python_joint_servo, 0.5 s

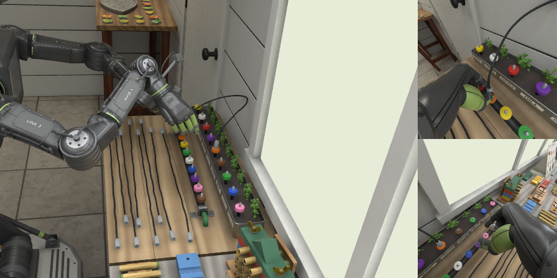R joints 79 38 -58 96 37 -106 113, 612 -252 228, 43 21 -88, 40 -92 -2, 15, tips 15 26 124, 15 68 125, 6 44 74, -10 40 66, -21 40 59. L joints 82 1 -91 66 39 -93 141, 635 -4 76, 43 -20 -88, -41 -91 1, 0, tips 18 -41 122, 16 -62 126, 7 -45 62, -10 -43 55, -22 -42 50. Torso joints 393. Base. Camera 342 -1418 936, 23 82 -53, 97 -22 9
right.servo_j([1.383, 0.667, -1.020, 1.670, 0.638, -1.845, 1.966])
right.gripper.move(0.015)
right.move_thumb(0.015, 0.026, 0.124)
right.move_index(0.015, 0.068, 0.125)
right.move_middle(0.006, 0.044, 0.074)
right.move_ring(-0.010, 0.040, 0.066)
right.move_little(-0.021, 0.040, 0.059)
left.servo_j([1.435, 0.011, -1.594, 1.145, 0.683, -1.627, 2.468])
left.gripper.move(0.000)
left.move_thumb(0.018, -0.041, 0.122)
left.move_index(0.016, -0.062, 0.126)
left.move_middle(0.007, -0.045, 0.062)
left.move_ring(-0.010, -0.043, 0.055)
left.move_little(-0.022, -0.042, 0.050)
torso.move(0.393)
base.move(0.000, 0.000, 0.000)

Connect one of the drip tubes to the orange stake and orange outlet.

right.servo_j([1.382, 0.661, -1.024, 1.655, 0.636, -1.836, 1.962])
right.move_thumb(0.016, 0.026, 0.124)
right.move_middle(0.006, 0.043, 0.074)
right.move_little(-0.021, 0.040, 0.060)
left.servo_j([1.410, -0.003, -1.633, 1.111, 0.684, -1.585, 2.490])
left.move_thumb(0.022, -0.078, 0.099)
left.move_index(0.026, -0.014, 0.095)
left.move_middle(0.007, -0.045, 0.063)
left.move_ring(-0.010, -0.042, 0.056)
left.move_little(-0.022, -0.043, 0.051)
